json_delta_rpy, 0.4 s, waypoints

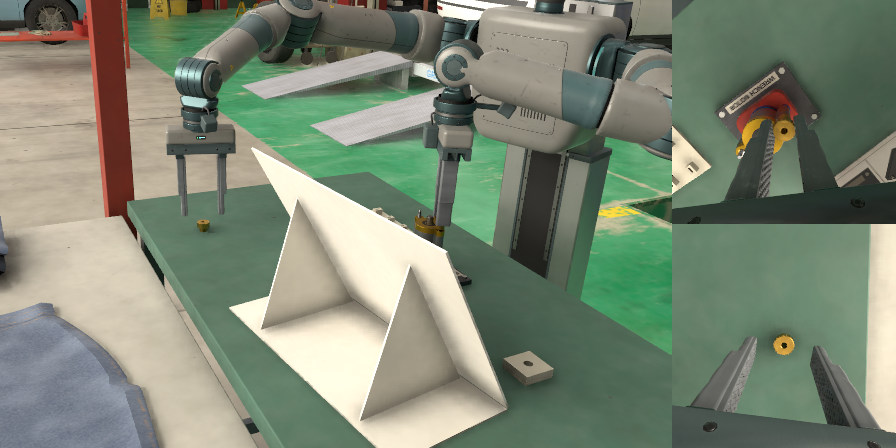R 792 -303 50, 0 0 -100, 84 -55 0, 60. L 614 143 127, 0 0 -100, 72 69 0, 22. Camera 1553 751 564, -68 -62 -39, -69 73 5

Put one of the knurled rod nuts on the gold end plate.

{"right": {"position": {"x": -0.1, "y": 0.1, "z": 0.2}}, "left": {"position": {"x": 0.2, "y": -0.7, "z": 0.8}, "rotation": {"roll": 0.1, "pitch": 0.1, "yaw": 31.5}, "grip": 0.26}}
